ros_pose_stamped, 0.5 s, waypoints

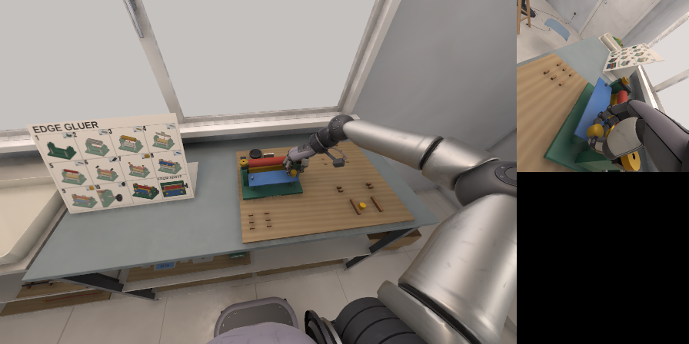R 500 -194 883, -2 2 -100, 27 96 1, 15, tips 13 26 104, 22 55 105, 3 53 105, -9 36 47. Base. Head -8 49. Camera 129 -14 1330, 65 -10 -75, -15 -99 0
pose: {position: {x: 0.4998, y: -0.1942, z: 0.8832}, orientation: {x: -0.136, y: -0.991, z: -0.008, w: 0.011}}
gripper: {position: 0.0154}
thumb: {thumb_x: 0.0132, thumb_y: 0.0260, thumb_z: 0.1040}
index: {index_x: 0.0217, index_y: 0.0546, index_z: 0.1053}
middle: {middle_x: 0.0034, middle_y: 0.0535, middle_z: 0.1046}
ring: {ring_x: -0.0086, ring_y: 0.0364, ring_z: 0.0466}
base: {forward: 0.0000, left: 0.0000, turn_left: 0.000}
head: {pan: -0.148, tilt: 0.849}

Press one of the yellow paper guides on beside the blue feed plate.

pose: {position: {x: 0.5000, y: -0.1939, z: 0.8834}, orientation: {x: -0.136, y: -0.991, z: -0.007, w: 0.012}}
gripper: {position: 0.0323}
thumb: {thumb_x: 0.0132, thumb_y: 0.0165, thumb_z: 0.1037}
index: {index_x: 0.0204, index_y: 0.0614, index_z: 0.1053}
middle: {middle_x: 0.0038, middle_y: 0.0616, middle_z: 0.1046}
ring: {ring_x: -0.0086, ring_y: 0.0348, ring_z: 0.0523}
base: {forward: 0.0003, left: -0.0001, turn_left: 0.000}
